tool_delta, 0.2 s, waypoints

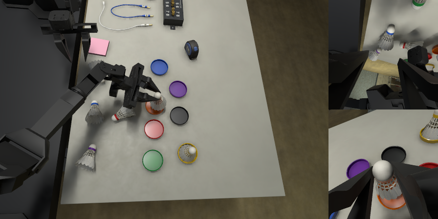R 53 630 267, 84 52 -13, -15 0 -99, 25. L -206 572 357, 10 74 -67, 99 1 16, 42. Camera 737, 12 94 32, 99 -13 0

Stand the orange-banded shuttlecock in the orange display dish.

R494499501499492497497 L499500500501500501499
